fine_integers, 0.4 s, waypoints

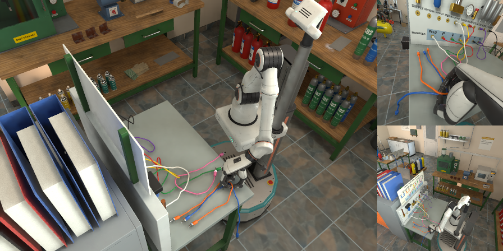R 312 355 5, 16 33 -93, 91 -42 0, 0, tips 24 53 154, 26 75 157, 9 64 89, -15 61 79, -31 59 72. Base. Camera 831 953 1409, -26 -58 -77, -92 39 1
31238,35461,540,-24534,-15632,-4649,0,2407,5338,15422,2639,7495,15694,928,6407,8874,-1462,6144,7936,-3117,5923,7196,0,0,0

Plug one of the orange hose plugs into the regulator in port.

31315,35517,466,-24538,-15625,-4646,2919,2319,3102,15578,2295,10222,15633,831,6186,10459,-1442,5762,9288,-2983,5607,8004,-36,32,-1
